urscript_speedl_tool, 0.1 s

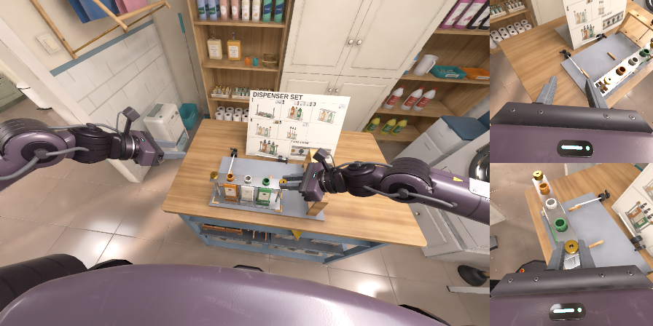R 133 461 280, -68 64 35, 46 0 89, 23. L -220 388 357, 57 64 52, 67 0 -74, 50. Base. Camera 1512, 0 79 61, 100 0 0

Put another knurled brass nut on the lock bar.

speedl(in_tool([-0.009, -0.002, 0.002, 0.00, 0.00, 0.00]), a=5) # right
rq_move(255) # right
speedl(in_tool([0.000, 0.000, 0.000, 0.00, 0.00, 0.00]), a=5) # left
rq_move(139) # left
set_base([0.000, 0.000, 0.00])
